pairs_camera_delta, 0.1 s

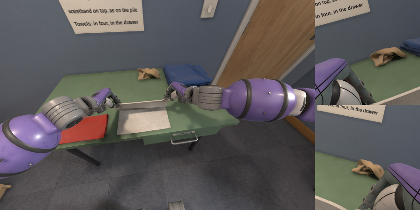R 44 -32 512, -46 44 77, -14 -89 42, 0, tips 15 40 125, 21 52 126, 4 48 126, -13 47 121. L -184 -5 490, 31 37 88, 15 89 -43, 0, tips 14 -37 125, 20 -52 126, 5 -50 126, -13 -47 122. Base. Head -9 49. Camera 1246, 0 -66 -75

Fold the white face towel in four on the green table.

R: position x=+2 y=+19 z=-3 rotation rx=+4.0 ry=+0.4 rz=-0.3 thumb thumb_x=+2 thumb_y=+21 thumb_z=-8 index index_x=-1 index_y=-12 index_z=-5 middle middle_x=+1 middle_y=-7 middle_z=-4 | L: position x=+3 y=+18 z=-3 rotation rx=+3.8 ry=-0.7 rz=+0.7 thumb thumb_x=+3 thumb_y=-21 thumb_z=-8 index index_x=-1 index_y=+14 index_z=-6 middle middle_x=+0 middle_y=+5 middle_z=-3
